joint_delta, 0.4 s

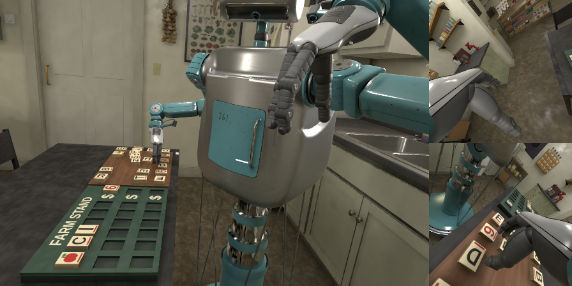R joints -53 23 58 104 96 -86 -101, 77 -485 817, 2 1 -100, 58 82 2, 60, tips 15 9 125, 22 84 125, 5 84 125. L joints 67 73 -17 131 83 -105 46, 387 339 1183, 0 0 -100, -100 0 0, 96, tips 15 12 123, 21 -106 124, 4 -106 125. Torso joints 320. Base. Camera 709 509 1234, -68 -69 -27, -73 68 9

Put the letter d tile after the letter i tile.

R507483512441481461416500t500499500i500500500m500500500 L502499500499500498500500 B500500500
